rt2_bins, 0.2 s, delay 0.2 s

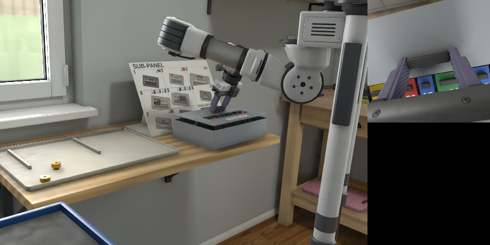R 588 -298 109, 38 -11 -92, -31 -95 -1, 56. Base. Camera 58 1035 407, 44 -87 -24, -89 -46 4

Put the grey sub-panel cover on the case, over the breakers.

0 128 128 127 128 128 128 149 128 128 128
